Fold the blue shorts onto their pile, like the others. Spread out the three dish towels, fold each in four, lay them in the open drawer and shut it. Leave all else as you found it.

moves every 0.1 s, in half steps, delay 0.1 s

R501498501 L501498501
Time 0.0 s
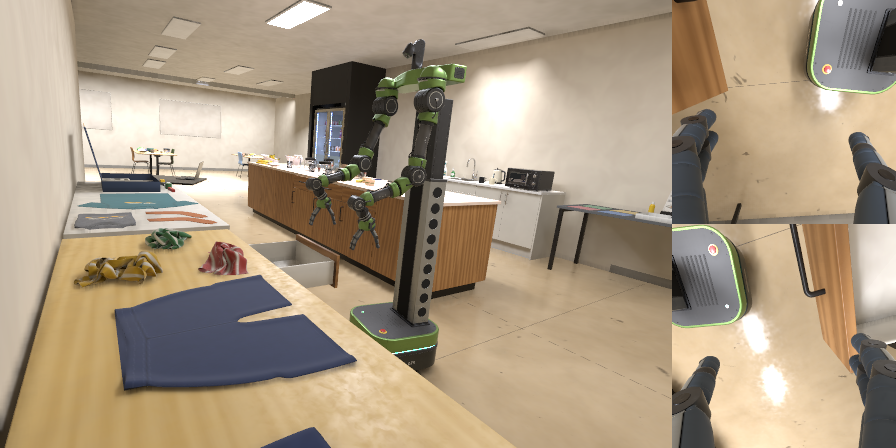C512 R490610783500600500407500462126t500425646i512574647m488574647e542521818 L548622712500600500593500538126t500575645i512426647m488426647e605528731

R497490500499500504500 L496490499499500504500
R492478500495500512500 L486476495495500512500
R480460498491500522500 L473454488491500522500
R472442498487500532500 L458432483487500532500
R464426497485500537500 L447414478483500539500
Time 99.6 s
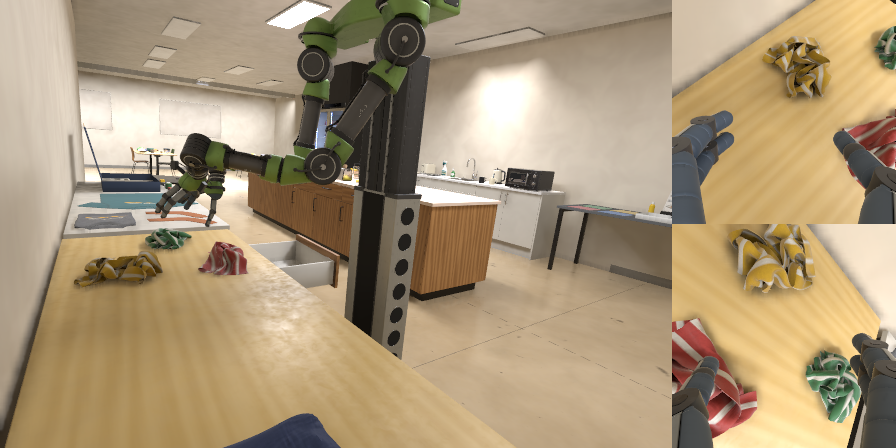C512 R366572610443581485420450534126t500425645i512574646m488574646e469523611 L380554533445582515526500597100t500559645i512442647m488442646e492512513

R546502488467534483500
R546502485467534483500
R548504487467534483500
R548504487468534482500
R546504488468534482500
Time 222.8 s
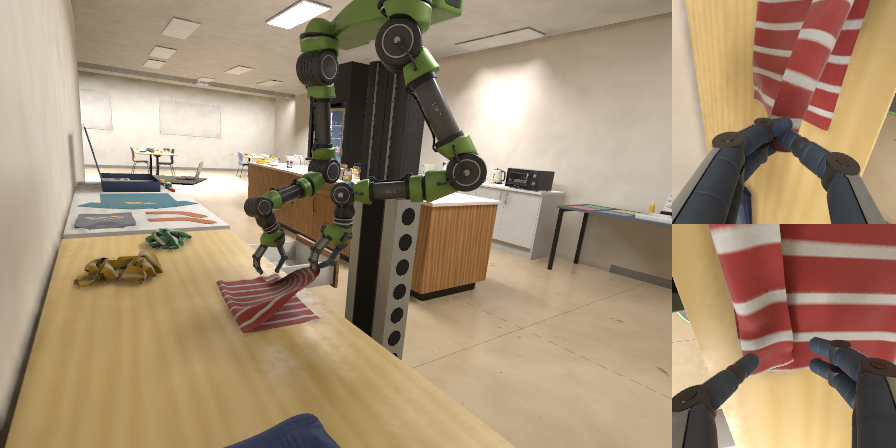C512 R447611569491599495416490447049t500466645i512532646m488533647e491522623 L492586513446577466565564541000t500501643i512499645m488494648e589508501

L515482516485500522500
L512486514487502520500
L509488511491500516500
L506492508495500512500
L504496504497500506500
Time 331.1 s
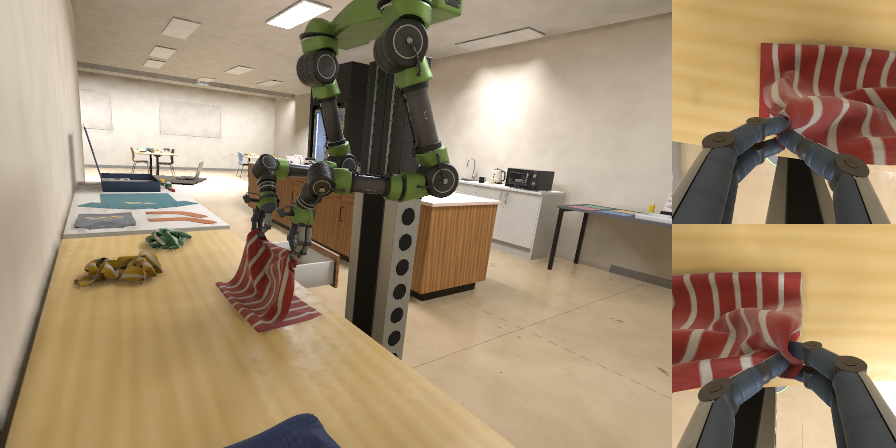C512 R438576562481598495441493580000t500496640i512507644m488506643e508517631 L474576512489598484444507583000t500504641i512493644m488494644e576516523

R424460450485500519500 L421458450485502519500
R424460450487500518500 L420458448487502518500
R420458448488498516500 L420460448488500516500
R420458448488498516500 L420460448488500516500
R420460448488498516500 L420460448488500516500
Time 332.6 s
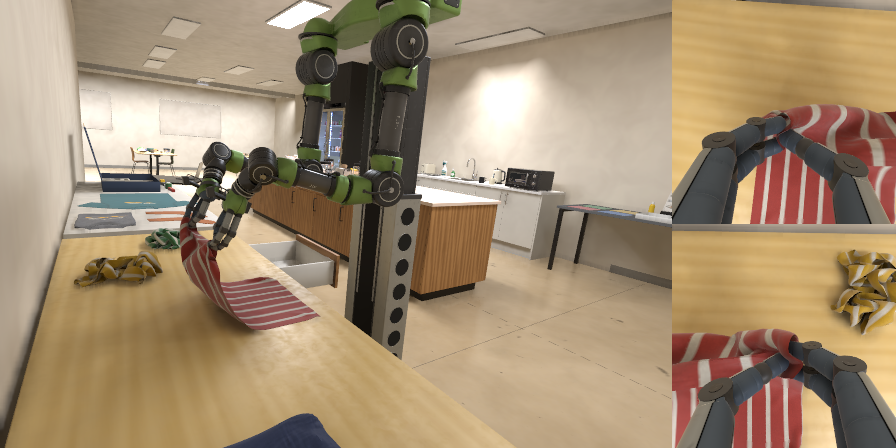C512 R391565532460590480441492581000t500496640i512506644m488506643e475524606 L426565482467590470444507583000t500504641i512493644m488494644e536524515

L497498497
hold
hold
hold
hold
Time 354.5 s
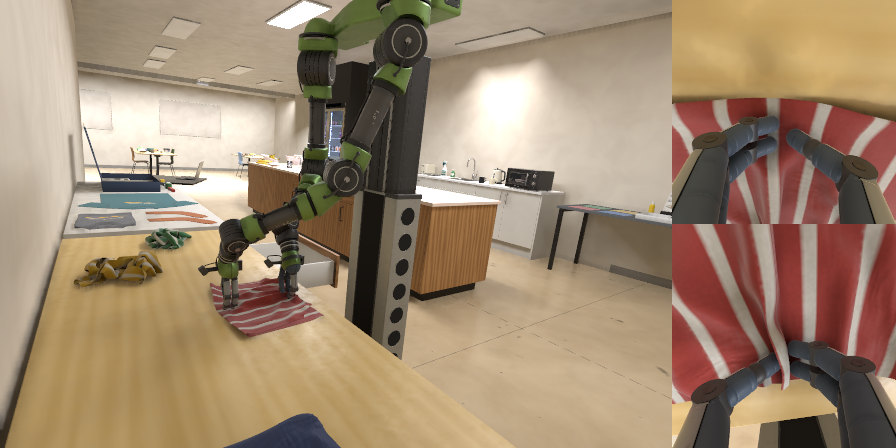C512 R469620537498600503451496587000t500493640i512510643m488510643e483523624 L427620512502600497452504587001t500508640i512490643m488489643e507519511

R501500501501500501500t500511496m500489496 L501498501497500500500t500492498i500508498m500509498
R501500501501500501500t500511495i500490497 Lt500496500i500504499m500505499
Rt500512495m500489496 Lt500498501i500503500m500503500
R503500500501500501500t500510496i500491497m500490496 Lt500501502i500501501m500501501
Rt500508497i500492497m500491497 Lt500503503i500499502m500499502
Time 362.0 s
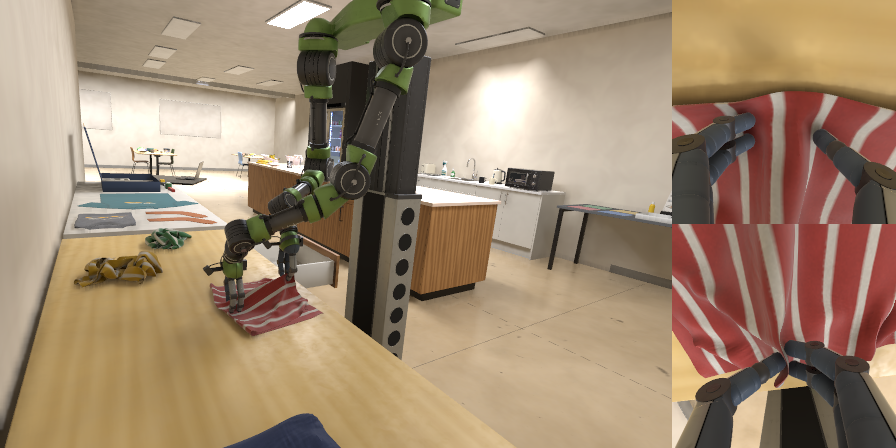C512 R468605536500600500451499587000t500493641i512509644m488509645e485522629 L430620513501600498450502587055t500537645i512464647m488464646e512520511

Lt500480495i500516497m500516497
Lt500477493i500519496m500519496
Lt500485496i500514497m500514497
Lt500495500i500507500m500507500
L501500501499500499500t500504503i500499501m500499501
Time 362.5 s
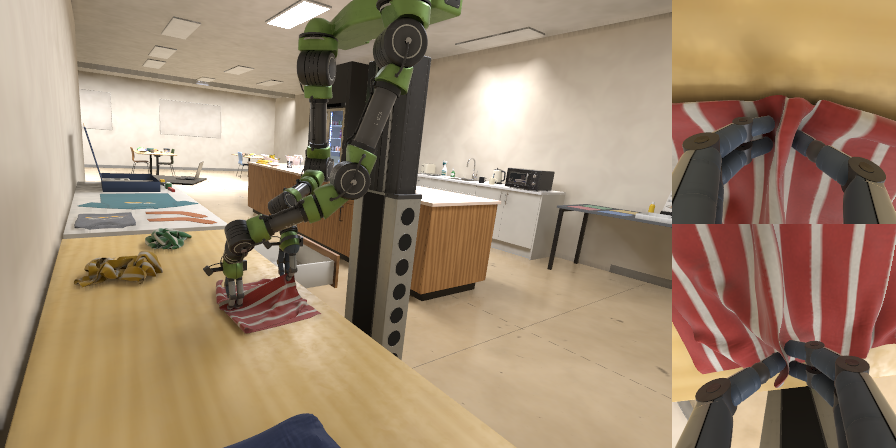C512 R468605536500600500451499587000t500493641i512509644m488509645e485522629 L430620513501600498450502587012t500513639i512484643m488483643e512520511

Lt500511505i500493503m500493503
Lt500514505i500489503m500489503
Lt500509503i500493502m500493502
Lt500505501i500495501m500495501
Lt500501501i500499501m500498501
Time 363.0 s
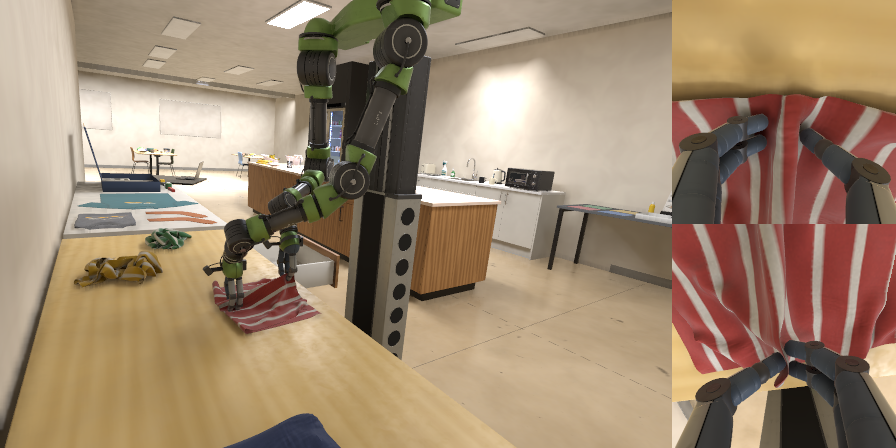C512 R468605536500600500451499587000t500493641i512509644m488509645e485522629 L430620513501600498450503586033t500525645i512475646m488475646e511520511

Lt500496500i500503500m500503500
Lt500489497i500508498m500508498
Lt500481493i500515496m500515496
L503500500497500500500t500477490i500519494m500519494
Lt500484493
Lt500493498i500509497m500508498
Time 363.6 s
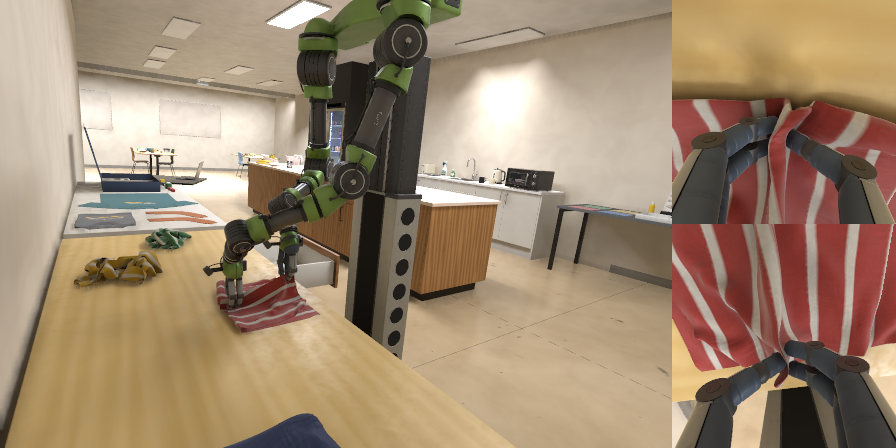C512 R468605536500600500451499587000t500493641i512509644m488509645e485522629 L430620513502600497450503586000t500507639i512489643m488489643e511520511

Lt500498501i500504500m500504500
L501498501499500499500
Lt500497500i500505499
Lt500495499i500506498m500506499
L501500501499500499500i500507498
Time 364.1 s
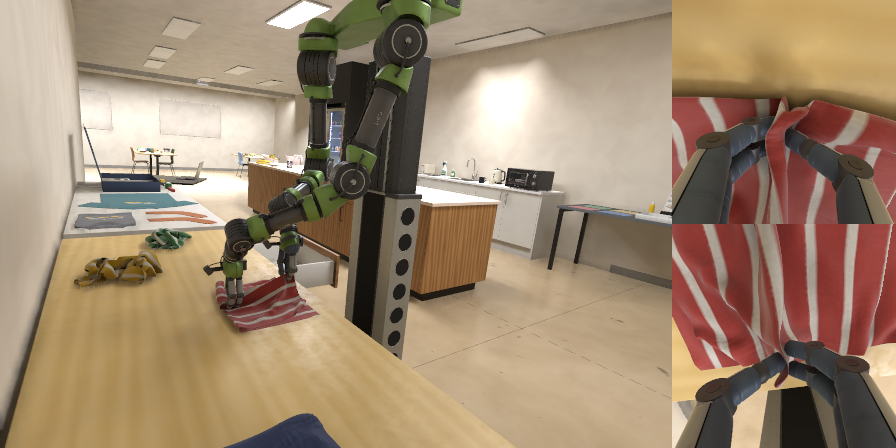C512 R468605536500600500451499587000t500493641i512509644m488509645e485522629 L430620513502600496450504586001t500507641i512490644m488489644e511520512

Li500506498
Lt500488494i500512495m500512495
Lt500482490i500517492m500517492
L503502500
Lt500482490m500517492
Li500518492
L501502501
hold
hold
Lm500518492
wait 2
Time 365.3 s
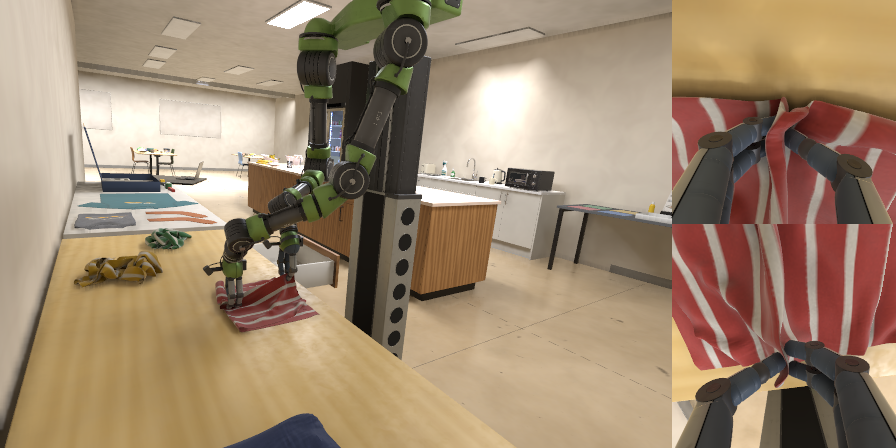C512 R468605536500600500451499587000t500493641i512509644m488509645e485522629 L430620513503600495450505586000t500507641i512490645m488490645e511520512

L503492500
R503498500 L501480499
R503496500 L501464499
R504494501500498500500 L499450499501500501500
R504494501 L499440499t500481490
R506492503 L499436499
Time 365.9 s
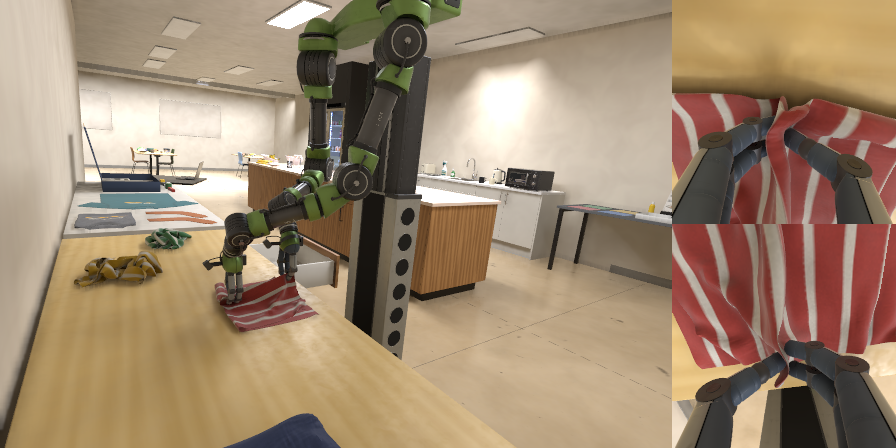C512 R469604536500600500450499587000t500493641i512509644m488509645e485522630 L430614512502600496450505586000t500507642i512490645m488490645e515521512

R504490501500498500500 L499436499501500501500
R503484503 L499434499
R503464503 L500428500502500504500
R504442501 L501420501500500506500
R506424500 L503414503499500507500
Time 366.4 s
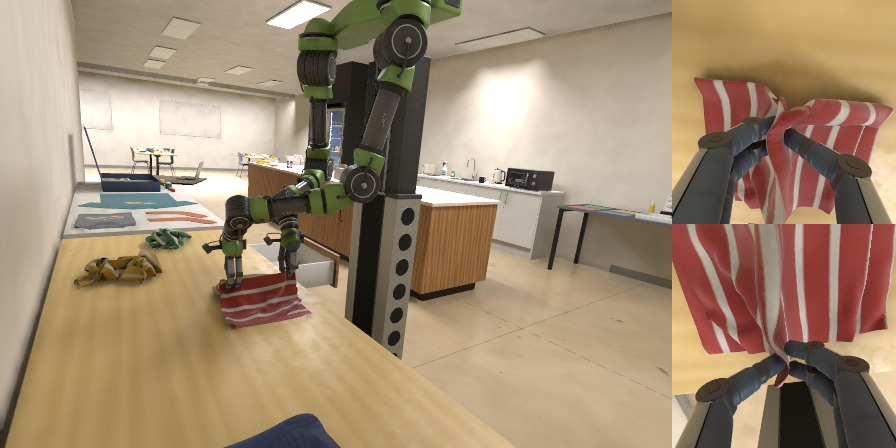C512 R469600536500600500450500586000t500493641i512509644m488509645e485521631 L429600512500600497450503587000t500507642i512490645m488490645e520522513

R507418501 L506412503498500509500
R506416503 L504410501498500509500
R506416500 L506412500498500509500
R508416497 L507412498499500510500
R514420491 L514416494499500510500
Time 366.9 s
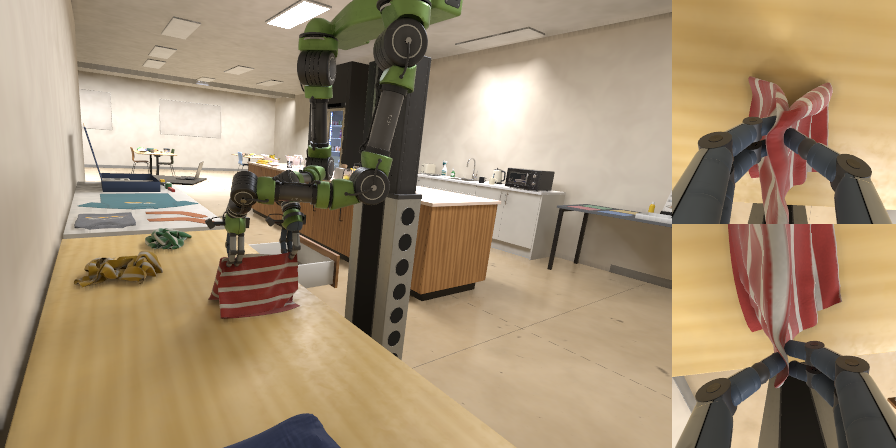C512 R470583536500600500450500586000t500493641i512509644m488509645e486521634 L430583512494600495450501586000t500507642i512490645m488490645e527524514

R526424478 L526422480495500512500
R538432467 L537430469493500513500
R539444463 L540444466492500512500
R534456469 L536456470493500510500
R523472481 L523472481
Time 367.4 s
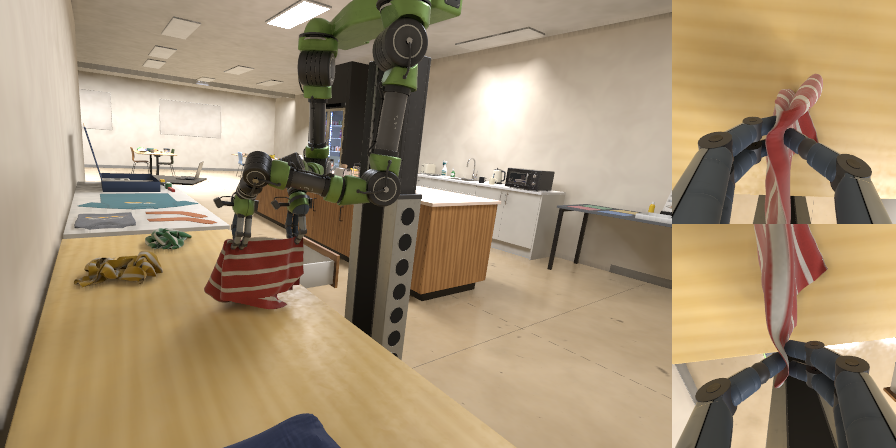C512 R475571531500600500450499586000t500493641i512509644m488509645e482522630 L435570507486599492450500586000t500507642i512490645m488490645e535524515

hold
hold
R503498500
hold
hold
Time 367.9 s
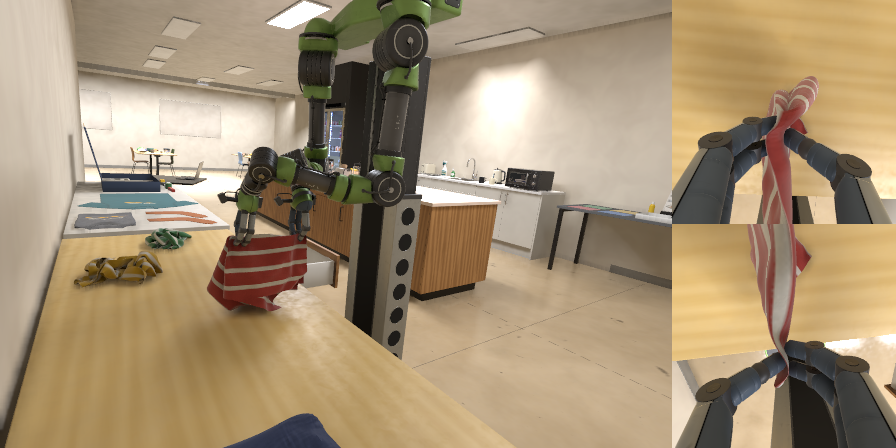C512 R477569529500600500450499586000t500493641i512509644m488509645e482522629 L436568506485598491450500586000t500507642i512490645m488490645e537524516

hold
hold
R503500503
hold
hold
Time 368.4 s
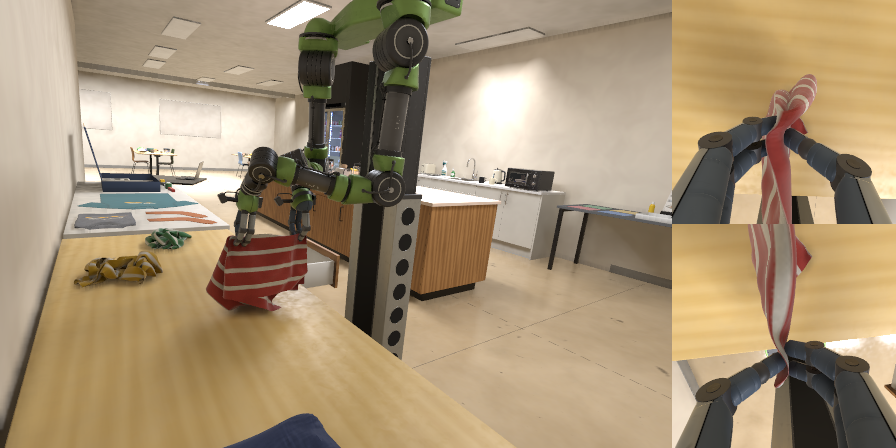C512 R477569529500600500450499586000t500493641i512509644m488509645e482522629 L436568506485598491450500586000t500507642i512490645m488490645e537524516

hold
hold
hold
hold
hold
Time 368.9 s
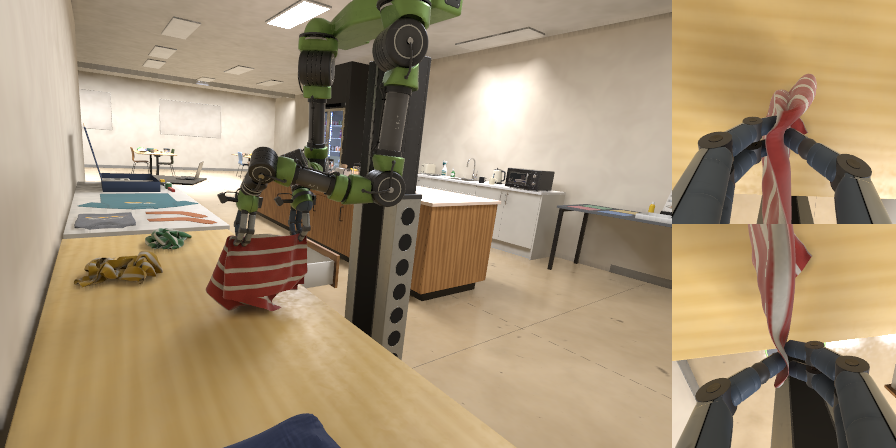C512 R477569530500600500450499586000t500493641i512509644m488509645e482522629 L436568506485598491450500586000t500507642i512490645m488490645e537524516

hold
hold
hold
hold
hold
hold
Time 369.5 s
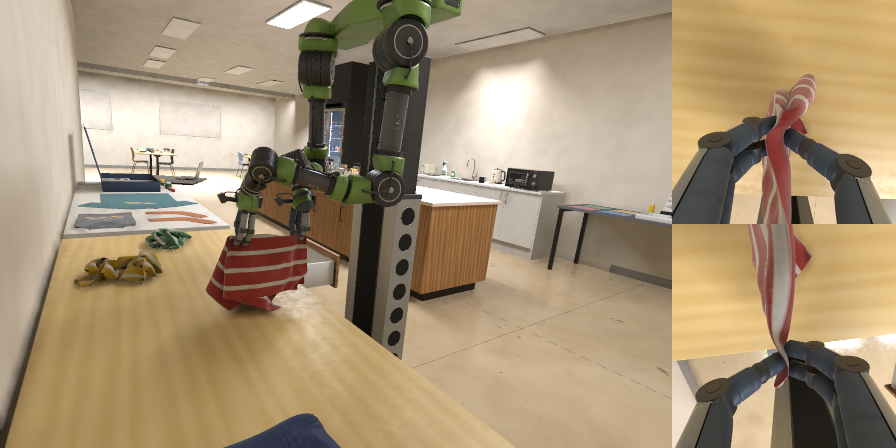C512 R477569530500600500450499586000t500493641i512509644m488509645e482522629 L436568506485598491450500586000t500507642i512490645m488490645e537524516

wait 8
R501498501499500501500 L501496501
R493494502497500506500 L493486502497500506500
R479492502492500512500 L482470502493500510500
R460486502487500520500 L466450504489500517500
R446484502483500528500 L455432508486500525500
R436482501480500533500 L445420509484500529500
R431482502479500538500 L442416510482500532500
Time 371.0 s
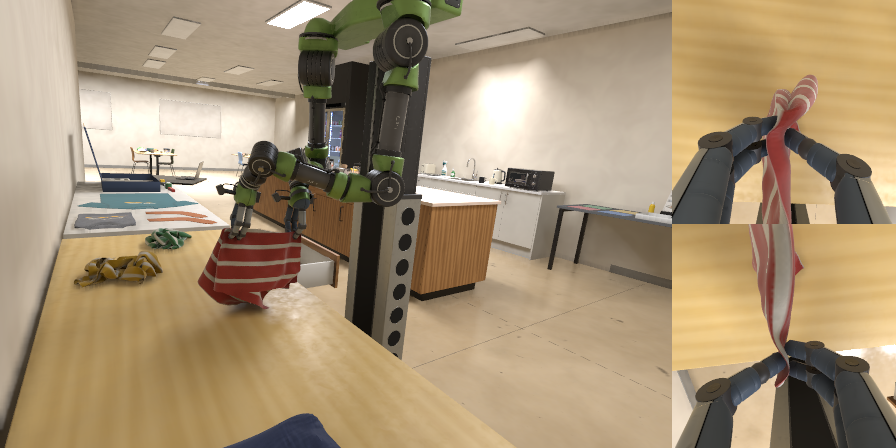C512 R472567529491599495450500586000t500493641i512509644m488509645e482521632 L432562506478597487450500586000t500507642i512490645m488490645e536524516

R425484499478500539500 L442416510479500535500
R422486496476500541500 L444418508476500538500
R420488492476500541500 L444420508476500541500
R419490491476500541500 L447422508475500542500
R416488488475500542500 L447422508475500542500
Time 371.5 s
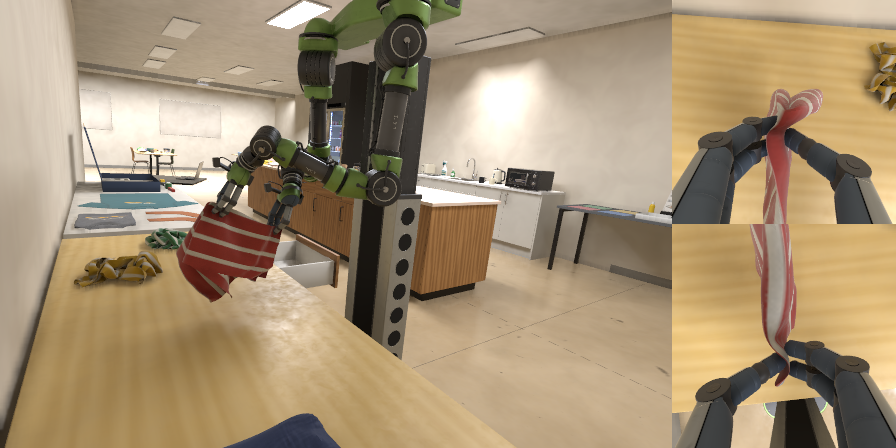C512 R454564528464591479450500586000t500493641i512509644m488509645e486519639 L418545507454584473450500586000t500507642i512490645m488490645e535524516

R414488487475500542500 L448424507475500542500i500519491
R410486483475500542500 L447424508476500541500
R407484480475500542500 L448426507476500541500
R406482479475500542500 L449428508476502541500
R404482477475500542500 L451430506475502542500
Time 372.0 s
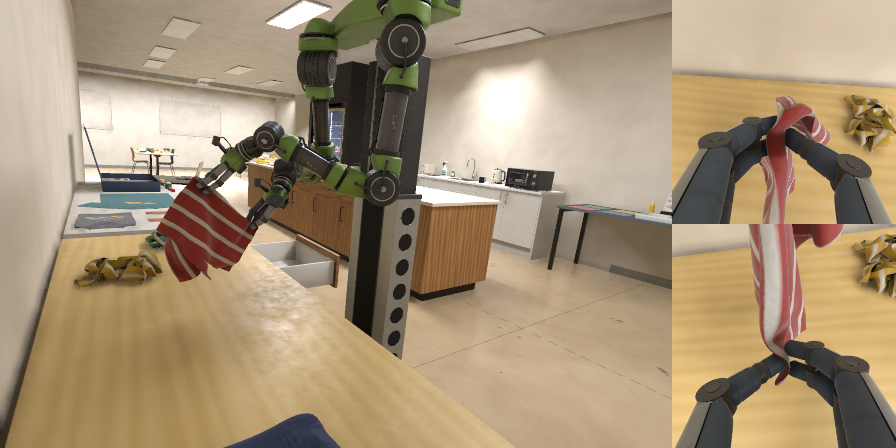C512 R438562525443575467450500586000t500493641i512509644m488509645e489518640 L408531508435565461449500586000t500507642i512490645m488490645e534524516

R406484476475500542500 L454436506475502542500
R407484472475500542500 L459442506475500542500
R408486470475500542500 L462448506475500542500
R409486469475500542500 L466454504475500542500
R409486469476500541500 L469456504476500541500
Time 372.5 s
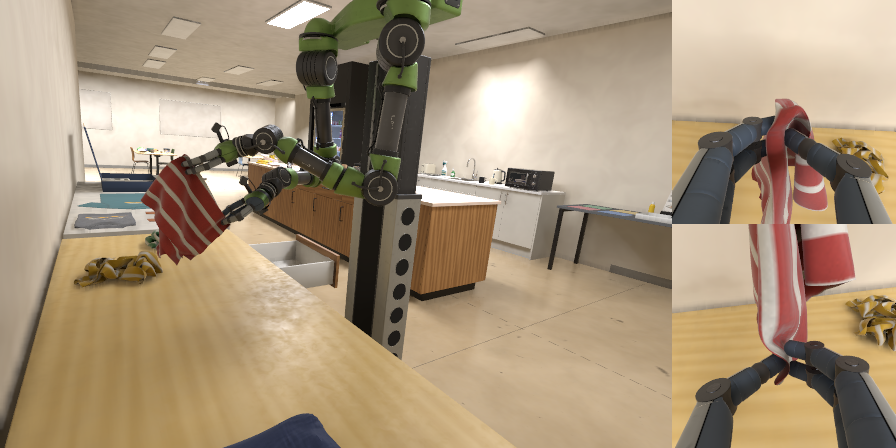C512 R417558519424547455449500586000t500493641i512509644m488509645e492520633 L397517509419535453450500586000t500507642i512490645m488490645e533524516

R408486470479502538500 L471458506478500539500
R405482467486502528500 L472458504484500529500
R408480464 L475462504489500517500
R419478467 L479466502495500509500
R438482473 L485474502
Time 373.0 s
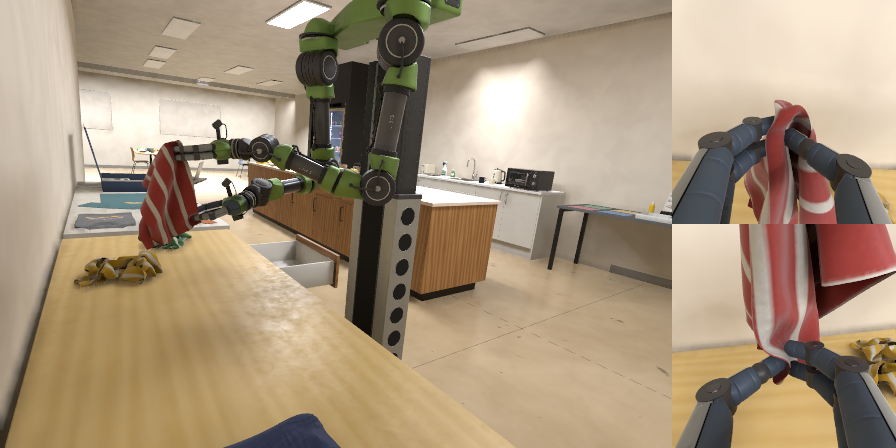C512 R398555513417527451450500586000t500494641i512509644m488509645e488523620 L391509510414512450449500586000t500507642i512490645m488490645e531524517

R461488483
hold
hold
hold
R503498500
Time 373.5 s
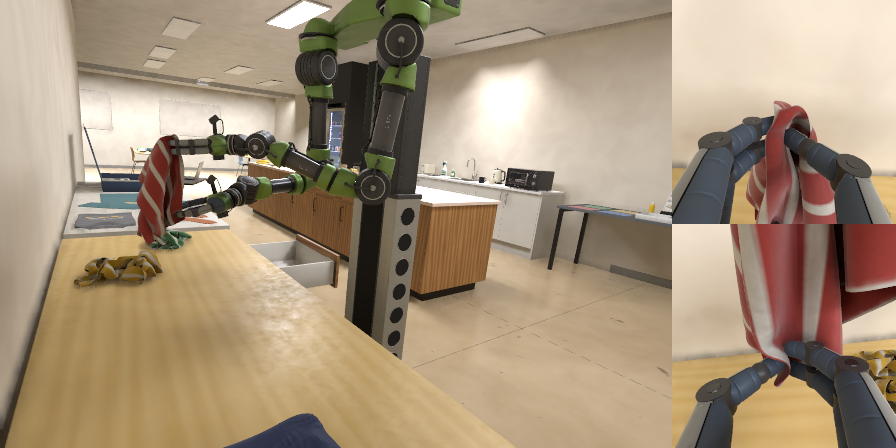C512 R392553510417526451450500586000t500494641i512509644m488509645e485524617 L389507510414511450449500586000t500507642i512490645m488490645e529524517

hold
hold
hold
hold
hold
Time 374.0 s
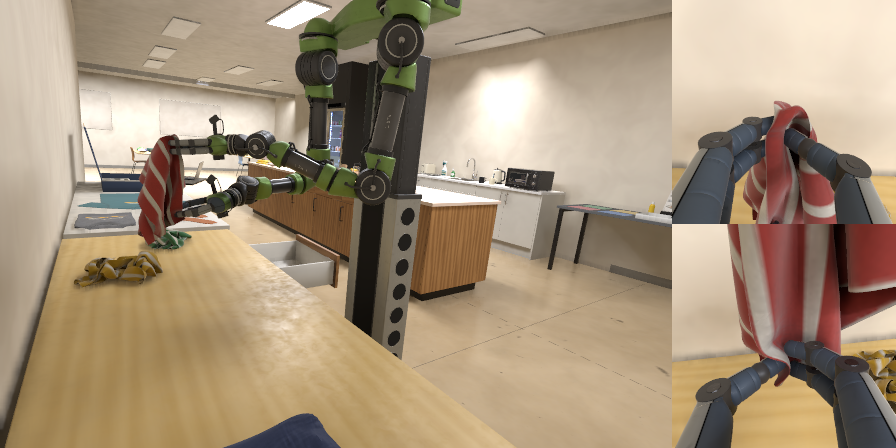C512 R392553510417526451450500586000t500494641i512509644m488509645e485524616 L389507510414511450449500586000t500507642i512490645m488490645e529524517

hold
hold
hold
hold
hold
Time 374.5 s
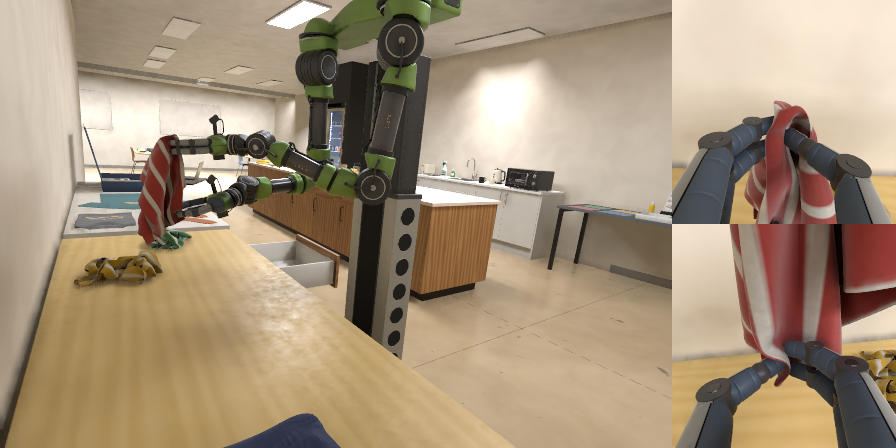C512 R392553510417526451450500586000t500494641i512509644m488509645e485524617 L389506510414511450449500586000t500507642i512490645m488490645e529524517

hold
hold
hold
hold
Rt500516492m500484493
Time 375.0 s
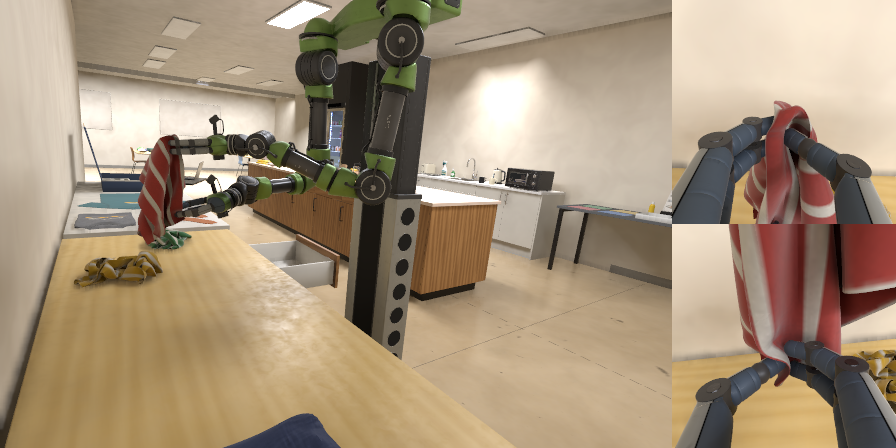C512 R392553510417526451450500586000t500494641i512509644m488509645e485524617 L389507510414511450449500586000t500507642i512490645m488490645e529524517

Rt500508497i500492497m500491497
Rt500494503i500504501m500503501
Rt500488504i500509502m500508501
Rt500487504i500509502m500509501
Rt500492502m500506501
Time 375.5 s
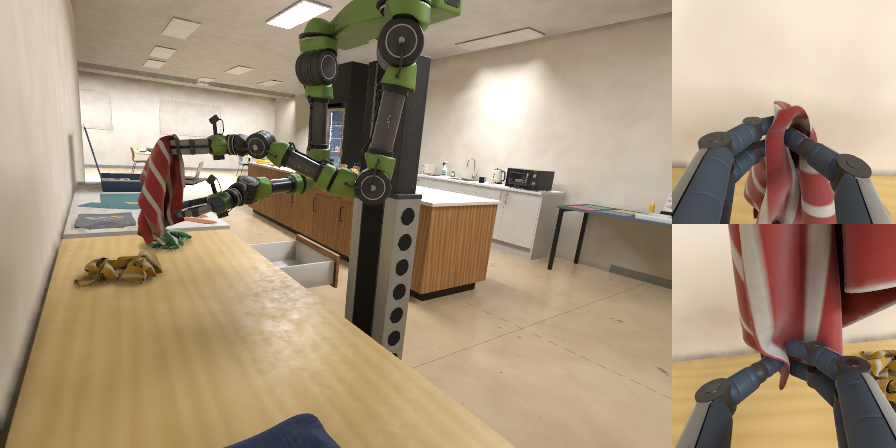C512 R392553510417526451450500586006t500489644i512512645m488512646e485524617 L389507510414511450449500586000t500507642i512490645m488490645e529524517

Ri500502501
hold
R506500503t500497500i500504500m500504500
R513502507
R522506512t500494500i500507500m500507500
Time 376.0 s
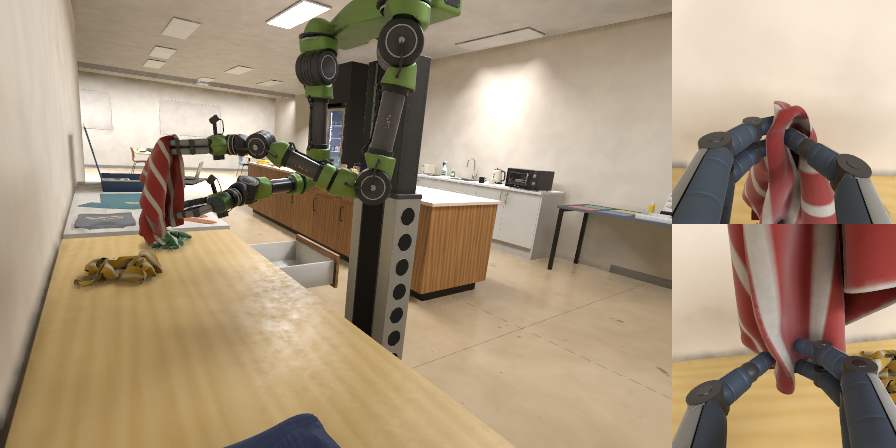C512 R392553510417526451450500586021t500480646i512518647m488518647e485524617 L389507510414511450449500586000t500507642i512490645m488490645e529524517

R526508516t500495500
R529512519499500501500t500494500i500506500m500506500
R531514520497500503500t500495500i500505500m500505500
R532522518496500507500t500494500i500506500m500506500
R530536517492498512500
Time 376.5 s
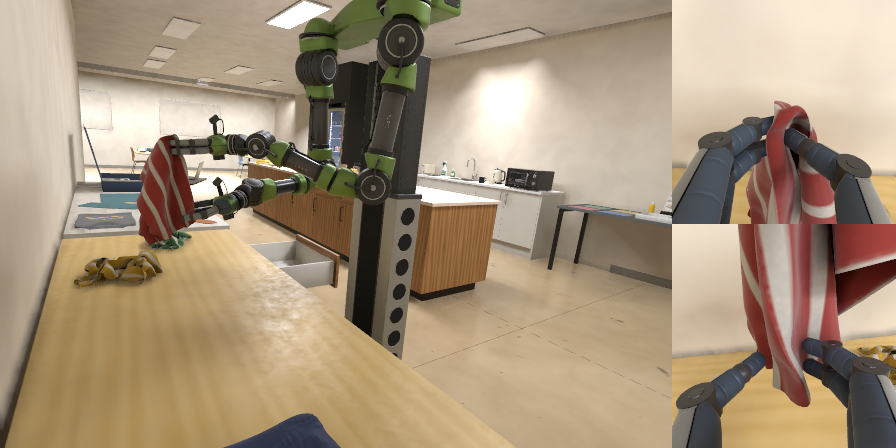C512 R396555512416525451450500586038t500472646i512527647m488527647e488523620 L389506510414511450449500586000t500507642i512490645m488490645e529524517

R529548519489498517500t500496500i500504500m500504500
R528558520488500522500t500496500i500504500m500504500
R528562523486500525500t500496500i500504500m500504500
R528564523486502525500t500495500i500505500m500505500
R524562524484502526500m500504500
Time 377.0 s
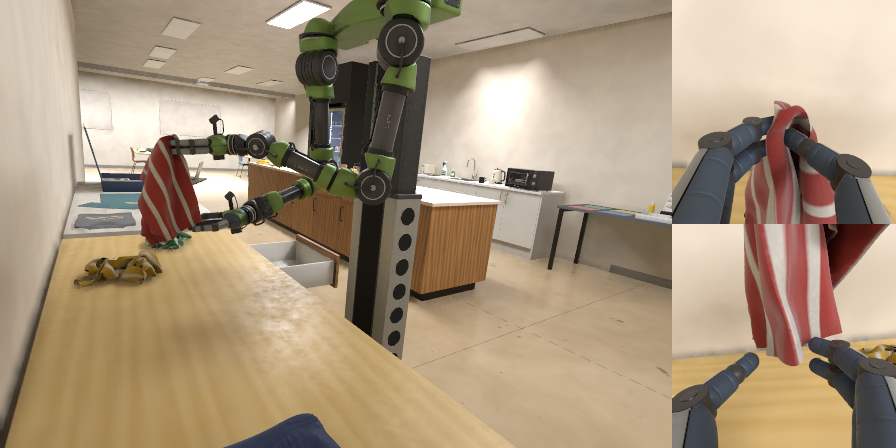C512 R402564515415513449448500586050t500466646i512533647m488533647e489523622 L389507510414511450449500586000t500507642i512490645m488490645e529524517

R521552522487504523500t500497500i500504500m500504500
R515540519489502517500t500498500
R510524512495502512500
hold
hold
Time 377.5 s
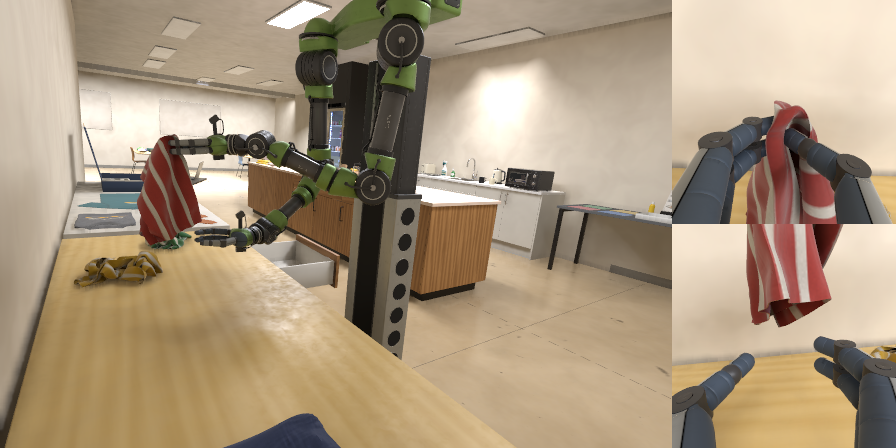C512 R405574519414497449449500586059t500461646i512538647m488538647e486523619 L389507510414511450449500586000t500507642i512490645m488490645e529524517

hold
hold
hold
hold
hold
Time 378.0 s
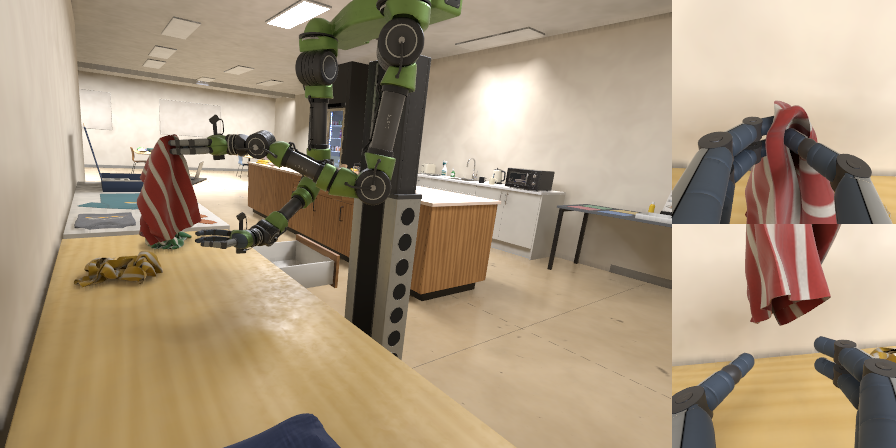C512 R406574519414496449449499586060t500461646i512538647m488538647e485524618 L389507510414511450449500586000t500507642i512490645m488490645e529524517

hold
hold
hold
hold
hold
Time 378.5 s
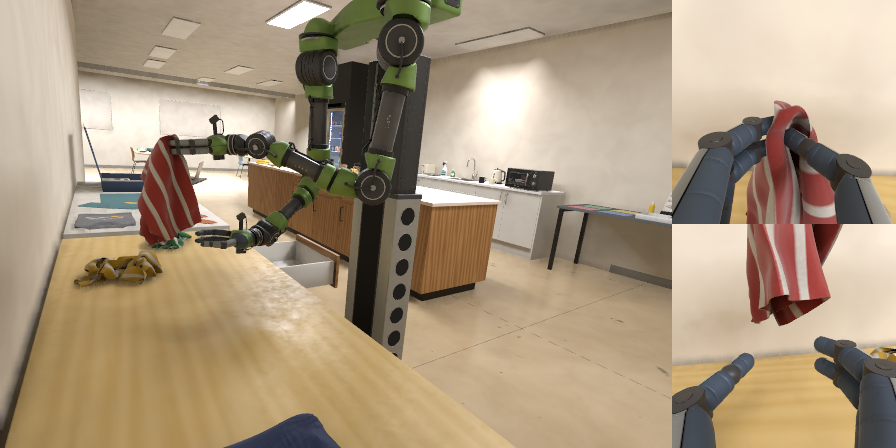C512 R406574519414496449449499586060t500461646i512538647m488538647e485524618 L389507510414511450449500586000t500507642i512490645m488490645e529524517

hold
hold
R502496504497500503500 L503490503500506500500
R500492511493500507500t500501500i500499500m500499500 L503478506500512500500
R498486517491498513500 L505462510500520500500
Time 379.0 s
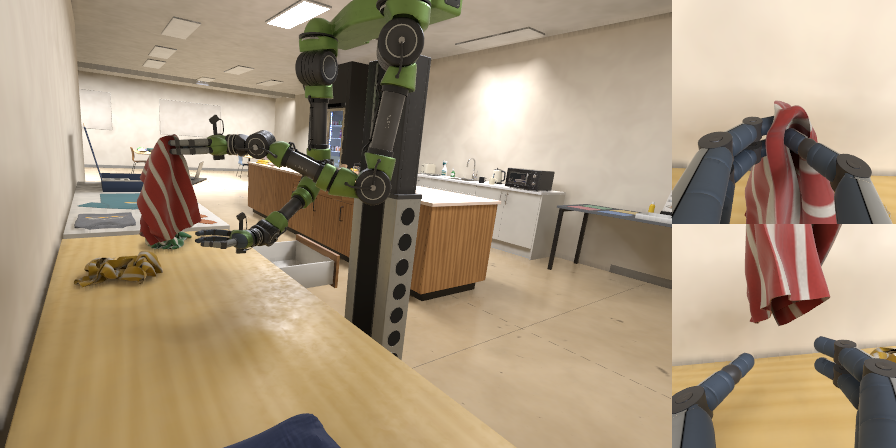C512 R406574519414496449449499586060t500461646i512538647m488538647e485524618 L389506510414511450450500587000t500507642i512490645m488490645e529524517

R497482524488498519500 L505450513500528500500
R495478526487496523500m500499500 L505440515499534501500
R496480529486496525500t500501500 L504438517499536501500
R493478529486496525500t500504499i500497499m500497499 L505436518499536501500
R493478529484498523500t500502500i500498500m500498500 L505436518501536501500
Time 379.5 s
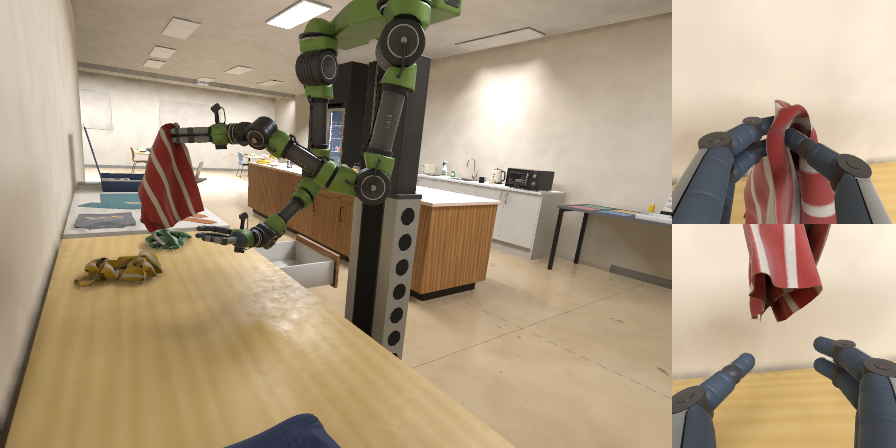C512 R405571524416482449448500585058t500462646i512537647m488537647e485524616 L389498513407511466466500594000t500507642i512490645m488490645e528524516

R493476529484498523500t500504500i500496500m500497500 L505438518501536501500
R494474527484498523500t500501500i500499500m500500501 L505440518500536500500
R491470524484498523500t500499500m500499500 L507446520500536500500
R488464522485498522500t500501500i500499500 L507452520499536501500
R488462519485498522500t500501500m500498500 L507456522499536501500
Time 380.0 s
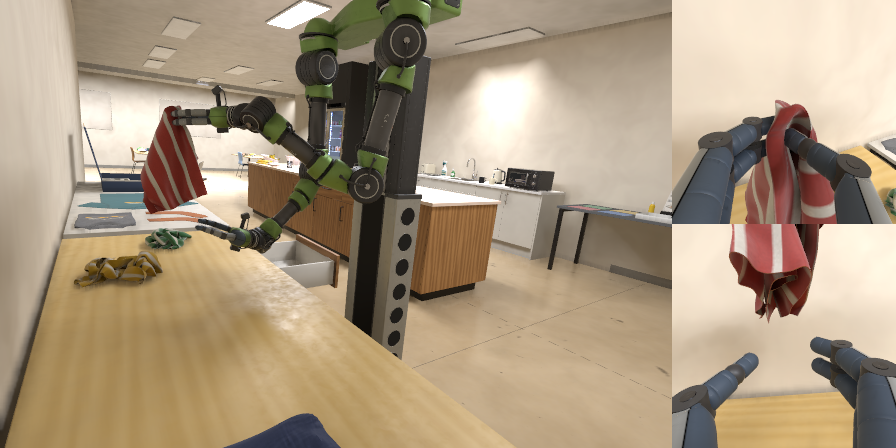C512 R403565529422462450446500584052t500465645i512534647m488535647e482524612 L390485517401511492492500600000t500507642i512490645m488490645e520522513

R487460518485498522500t500501500i500499500m500499500 L507458522500536500500
R487460518485498522500t500504500i500497500m500497500 L507458522500536500500
R487460518485498522500t500502500i500498500 L507460522500536500500
R485460519484498523500t500505499i500496499m500496499 L505460521500536500500
R485460516485498522500t500501500i500499500m500499500 L505460521500536500500
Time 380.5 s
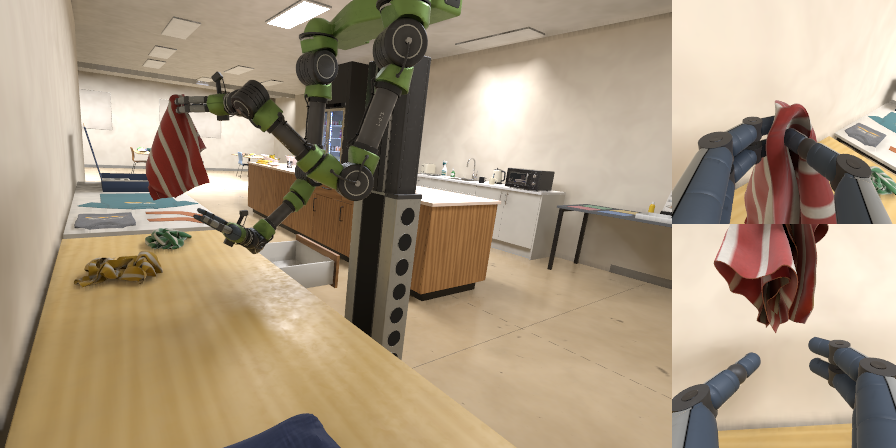C512 R400557533429447453445500583047t500468645i512532647m488532646e477524608 L391477522402510516516500599000t500507642i512490645m488490645e511520510

R488466516487498520500t500499500 L505464518500530500500
R492472512491498516500 L505472515500524500500
R495482509493498510500 L503480511500516500500
L505490507
hold
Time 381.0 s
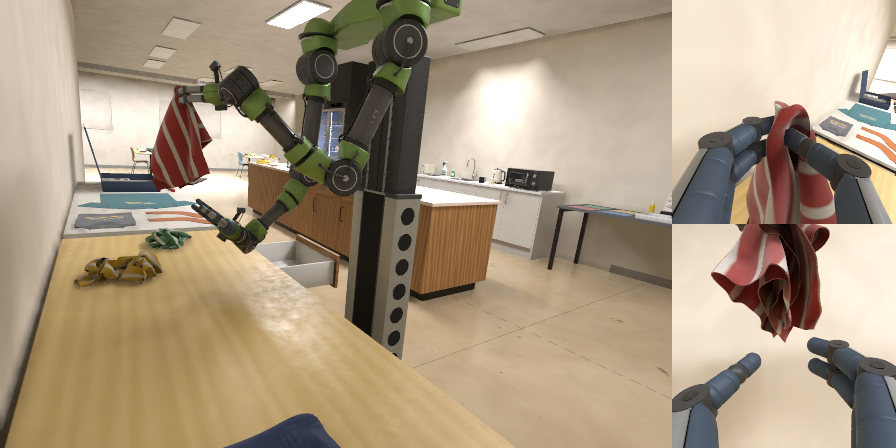C512 R398552535436436456444500583046t500468645i512531647m488531646e474524606 L391472525406511532533500595000t500507642i512490645m488491645e505518508

L504498501
hold
hold
hold
hold
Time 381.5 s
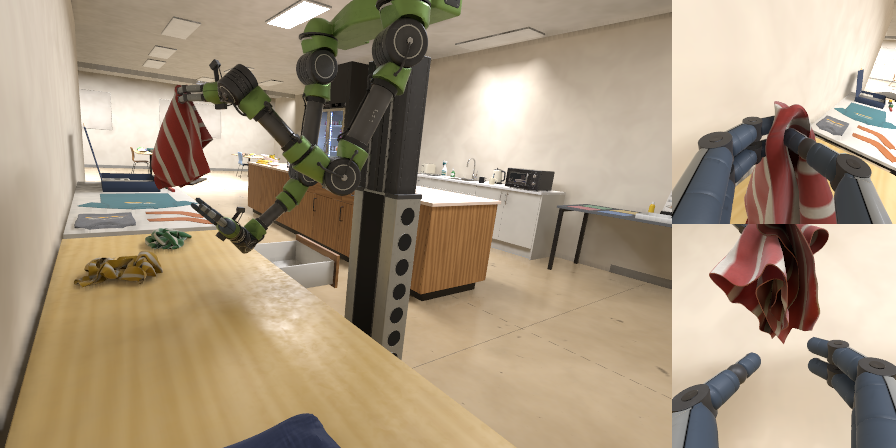C512 R398551536437436457443500582046t500468645i512531647m488531646e473524606 L391471526407511534534500594000t500507642i512490645m488491645e504517507

hold
hold
hold
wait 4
R500492500500498500500
R497486500499494501500t500505499i500496499m500496499
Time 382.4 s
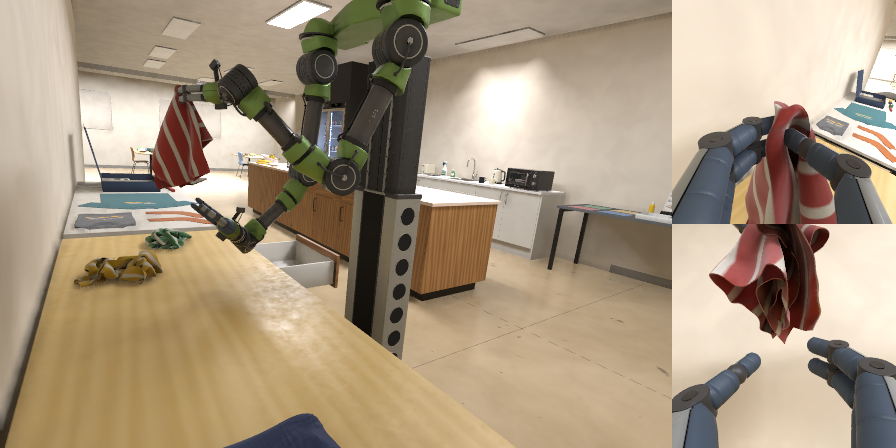C512 R398551536437436457443500582046t500468645i512531647m488531646e473524606 L391471526407511534534500594000t500507642i512490645m488491645e504517507

R492474500499490501500t500503500i500497500m500497500
R486466501499484501500t500506499i500495499m500495499
R482460499499482501500t500514497i500489498m500489498
R480460501497482503500t500504501i500496501m500496501
R480458501497482503500t500501501i500497501m500498501
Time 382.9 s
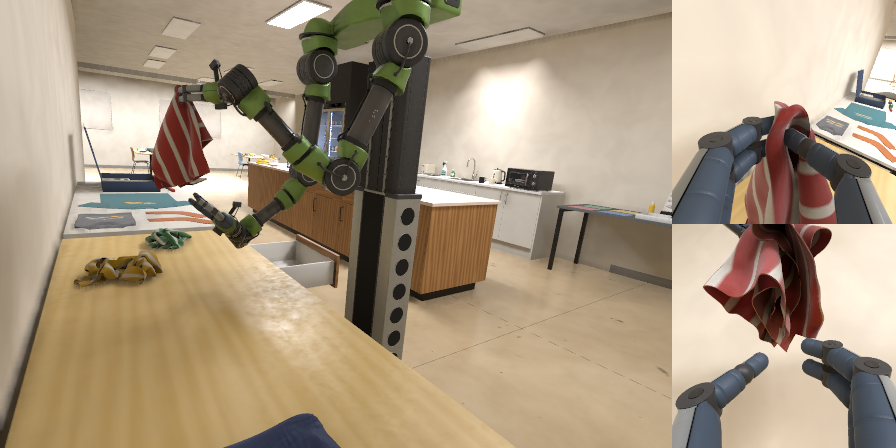C512 R395546535441435452437500577027t500479643i512523645m488523645e473524606 L391471526407511534534500594000t500507642i512490645m488491645e504517507

R482458499497482503500t500502500i500497500m500498500
R484464499500484503500t500512496i500490497m500490497
R487470499500486503500t500501500i500499500m500499500
Rt500505499i500495499m500495499
Rt500493503i500504502m500503502
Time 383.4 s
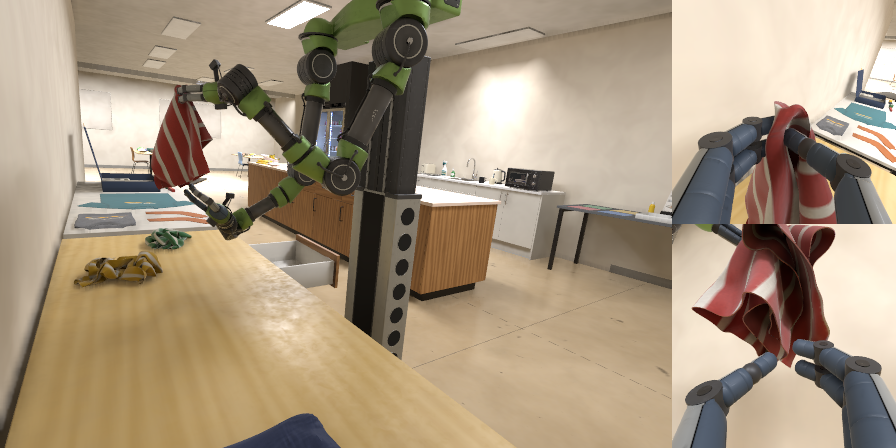C512 R392539535448433446428499570018t500483643i512518645m488519645e471524606 L391471526407511534534500594000t500507642i512490645m488491645e504517507

hold
hold
hold
R497490494
R491482486t500501500
R485474481
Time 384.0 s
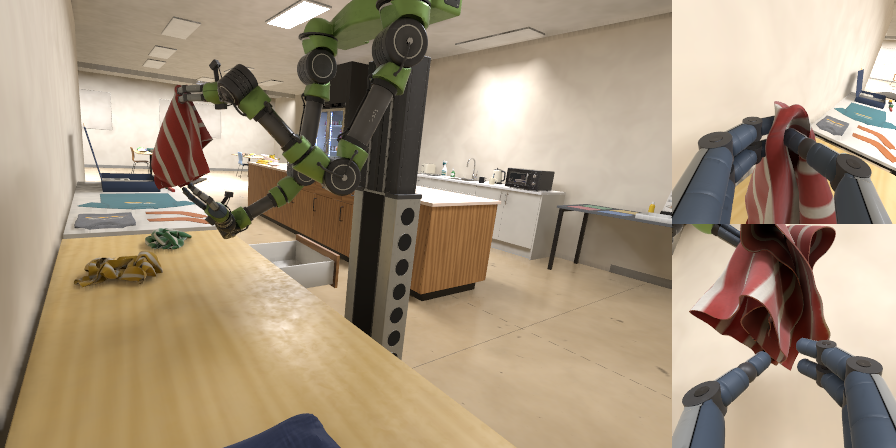C512 R391538535449433446428499569026t500478646i512521647m488520647e470524605 L391471526407511534534500594000t500507642i512490645m488491645e504517507

R484472479i500499500m500499500
R484472479
R485472481
R488480486
hold
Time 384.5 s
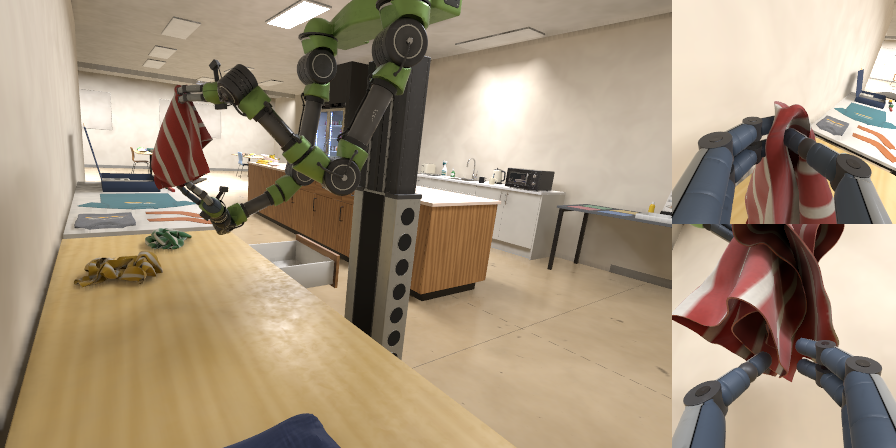C512 R388534531449433446428499569024t500479646i512520647m488520647e469524605 L391472526407511534534500594000t500507642i512490645m488491645e504517507

hold
Rt500505500i500496500m500496500
R503498500i500495500m500495500
Rt500503500i500498500m500498500
Rt500507497i500494498m500495498
